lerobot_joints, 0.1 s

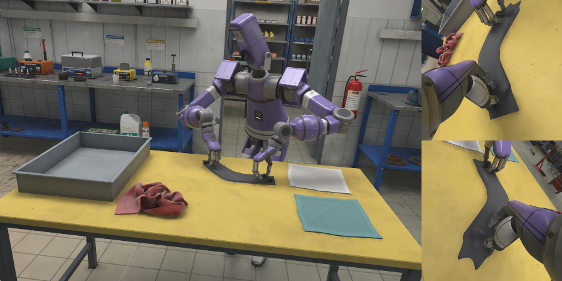R joints 71 32 -52 110 57 -81 -5, 459 -48 828, -8 -15 -99, 45 88 -17, 32, tips 15 24 125, 22 69 127, 4 73 127, -13 71 122. L joints 81 66 -68 119 63 -57 -5, 457 222 826, 3 24 -97, -59 79 18, 16, tips 15 -32 124, 22 -62 125, 3 -63 125, -13 -64 122. Torso joints 395. Base. Camera 1742 684 1453, -81 -47 -33, -52 85 5
{"right_j1.pos": 71.4, "right_j2.pos": 32.4, "right_j3.pos": -51.8, "right_j4.pos": 109.6, "right_j5.pos": 56.8, "right_j6.pos": -81.0, "right_j7.pos": -4.9, "right_grip.pos": 33, "right_thumb_x.pos": 14.9, "right_thumb_y.pos": 24.4, "right_thumb_z.pos": 124.7, "right_index_x.pos": 21.9, "right_index_y.pos": 68.9, "right_index_z.pos": 126.6, "right_middle_x.pos": 4.1, "right_middle_y.pos": 73.2, "right_middle_z.pos": 126.8, "right_ring_x.pos": -13.4, "right_ring_y.pos": 71.5, "right_ring_z.pos": 122.4, "left_j1.pos": 80.7, "left_j2.pos": 66.4, "left_j3.pos": -68.4, "left_j4.pos": 118.6, "left_j5.pos": 62.8, "left_j6.pos": -57.3, "left_j7.pos": -4.6, "left_grip.pos": 16, "left_thumb_x.pos": 15.0, "left_thumb_y.pos": -31.7, "left_thumb_z.pos": 123.9, "left_index_x.pos": 22.3, "left_index_y.pos": -62.2, "left_index_z.pos": 125.3, "left_middle_x.pos": 3.0, "left_middle_y.pos": -62.6, "left_middle_z.pos": 125.4, "left_ring_x.pos": -13.0, "left_ring_y.pos": -64.1, "left_ring_z.pos": 122.4, "t1.pos": 395.0, "forward.pos": 0.0, "left.pos": 0.0, "turn_left.pos": 0.0}

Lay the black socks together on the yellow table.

{"right_j1.pos": 72.0, "right_j2.pos": 32.4, "right_j3.pos": -51.5, "right_j4.pos": 110.3, "right_j5.pos": 57.5, "right_j6.pos": -82.0, "right_j7.pos": -4.4, "right_grip.pos": 52, "right_thumb_x.pos": 15.0, "right_thumb_y.pos": 14.1, "right_thumb_z.pos": 124.0, "right_index_x.pos": 20.7, "right_index_y.pos": 78.8, "right_index_z.pos": 125.3, "right_middle_x.pos": 4.0, "right_middle_y.pos": 78.2, "right_middle_z.pos": 124.8, "right_ring_x.pos": -12.4, "right_ring_y.pos": 78.8, "right_ring_z.pos": 121.7, "left_j1.pos": 82.3, "left_j2.pos": 66.7, "left_j3.pos": -68.7, "left_j4.pos": 119.1, "left_j5.pos": 64.0, "left_j6.pos": -58.1, "left_j7.pos": -4.5, "left_grip.pos": 34, "left_thumb_x.pos": 14.6, "left_thumb_y.pos": -23.0, "left_thumb_z.pos": 123.6, "left_index_x.pos": 20.8, "left_index_y.pos": -70.3, "left_index_z.pos": 125.3, "left_middle_x.pos": 4.0, "left_middle_y.pos": -70.0, "left_middle_z.pos": 125.3, "left_ring_x.pos": -12.3, "left_ring_y.pos": -69.3, "left_ring_z.pos": 122.1, "t1.pos": 395.6, "forward.pos": -0.3, "left.pos": 0.1, "turn_left.pos": 0.0}
